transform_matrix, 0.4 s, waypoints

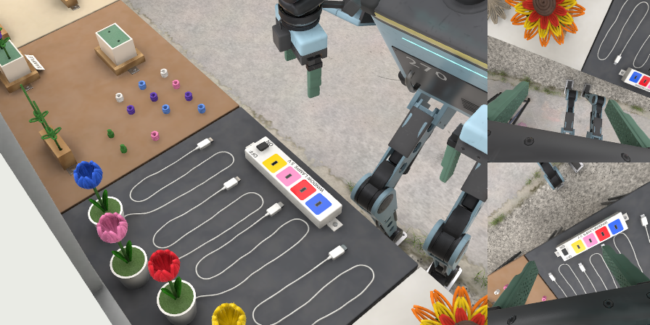R 366 -172 1036, -6 -1 -100, 44 90 -4, 93. L 449 218 1101, 0 0 -100, 0 -100 0, 110. Base. Camera 945 307 1718, -41 -47 -78, -69 72 -7
right matrix: -0.897 0.438 -0.059 0.366 0.440 0.898 -0.013 -0.172 0.048 -0.038 -0.998 1.036; gripper: 0.093
left matrix: 1.000 0.000 0.000 0.449 0.000 -1.000 -0.001 0.218 0.000 0.001 -1.000 1.101; gripper: 0.110
base: 0.000 0.000 0.000

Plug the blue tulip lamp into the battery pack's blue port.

right matrix: -0.390 0.909 -0.149 0.403 0.919 0.394 0.001 -0.234 0.059 -0.137 -0.989 0.996; gripper: 0.077
